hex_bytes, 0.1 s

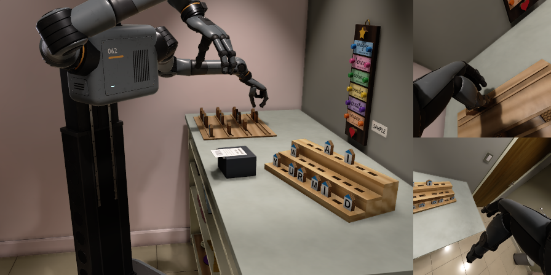R 21 160 1130, 0 100 0, 77 0 -64, 96, tips 17 -13 122, 29 106 123, 6 107 125, -18 107 121. L 249 472 2005, 0 100 -1, -99 0 -16, 21, tips 17 -28 124, 25 -66 125, 6 -65 125, -13 -41 67. Base. Camera 1400, 0 30 95, 100 1 0

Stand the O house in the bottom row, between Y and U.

8008008008008008000008008008008008008008008008008008008007867FB80E800800800C6B800800800800800800800800800800800800800800800
